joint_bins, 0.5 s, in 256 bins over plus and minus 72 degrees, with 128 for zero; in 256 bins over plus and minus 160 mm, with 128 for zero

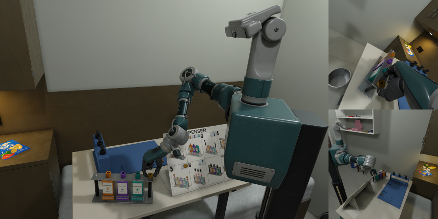R joints 102 45 -142 135 11 -53 103, 400 -89 135, 5 1 -100, 92 40 5, 11, tips 15 29 125, 15 67 125, 6 43 74, -10 41 66, -22 39 59. Torso joints 805. Base. Camera 137 634 741, 27 -90 -36, -95 -30 5

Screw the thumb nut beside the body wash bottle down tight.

120 128 138 130 134 112 132 0 129 133 126 129 123 126 128 128 124 128 128 124 128 129 125 126 128 128 128
